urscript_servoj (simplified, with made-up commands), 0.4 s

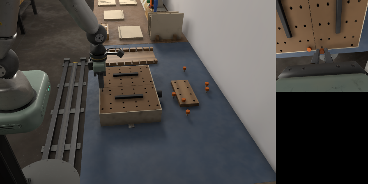R joints -6 16 7 136 -4 28 17, 374 69 867, 0 0 -100, -2 -100 0, 17. Torso joints 483. Base. Camera 402 -780 1458, 12 79 -60, 99 -14 1
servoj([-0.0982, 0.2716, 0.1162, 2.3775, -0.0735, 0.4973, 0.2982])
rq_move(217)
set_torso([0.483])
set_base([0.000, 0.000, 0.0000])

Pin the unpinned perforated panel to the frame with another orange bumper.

servoj([-0.1020, 0.2959, 0.1113, 2.3791, -0.0802, 0.4714, 0.3035])
rq_move(254)
